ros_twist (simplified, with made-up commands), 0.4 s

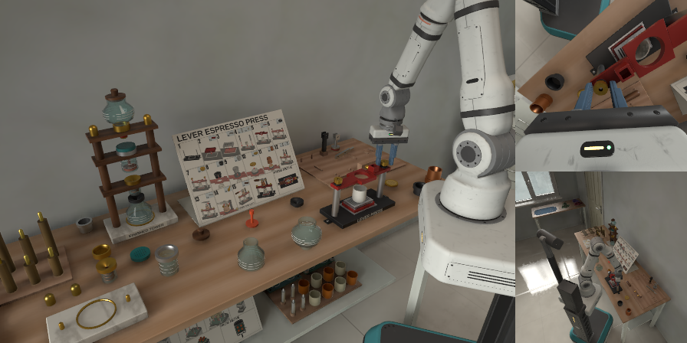R 278 -236 146, 0 0 -100, 94 33 0, 32. Base. Camera 308 952 717, 29 -83 -47, -95 -32 -2

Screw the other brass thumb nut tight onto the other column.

twist: {linear: {x: 0.000, y: 0.000, z: -0.002}, angular: {x: 0.00, y: 0.00, z: 0.30}}
gripper: {position: 0.032}
cmd_vel: {linear: {x: 0.000, y: 0.000}, angular: {z: 0.000}}
